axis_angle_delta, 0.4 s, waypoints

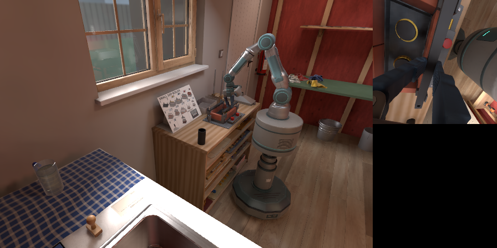R 223 321 126, -13 -16 -98, -65 -73 21, 19. Base. Camera -1338 847 822, 87 -7 -48, -8 -100 1

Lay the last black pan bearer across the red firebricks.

position: 0.1 0.1 -2.7; rotation: 0.87 -0.04 -0.49 0.1; gripper: 0.0
base: 0.0 0.0 0.0
